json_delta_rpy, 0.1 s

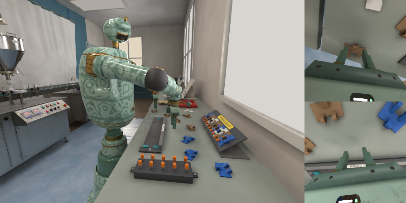R 419 -77 43, 0 2 -100, 13 -99 -2, 42. L 260 348 40, -1 0 -100, 17 -99 0, 42. Base. Camera 405 -893 365, -13 97 -21, 99 13 -2

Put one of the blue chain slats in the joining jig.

{"right": {"position": {"x": 13.6, "y": -17.3, "z": 0.0}, "rotation": {"roll": 0.2, "pitch": 0.0, "yaw": -9.9}}}
